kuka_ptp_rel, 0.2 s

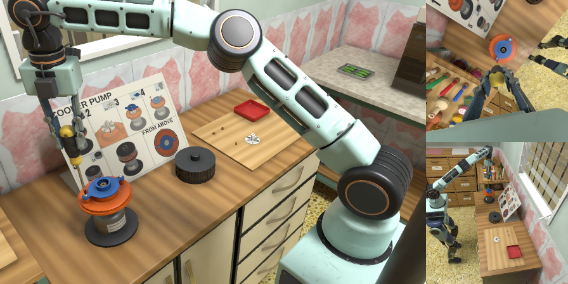R joints -9 54 59 48 135 -94 90, 575 319 1187, 1 -1 -100, -67 -74 0, 31. Torso joints 446. Base. Camera -81 547 1637, 56 -59 -59, -71 -70 3

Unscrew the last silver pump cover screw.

PTP_REL {A1 -0.66, A2 -1.06, A3 -3.31, A4 -0.03, A5 2.92, A6 0.94, A7 22.45}
GRIP(22.0)
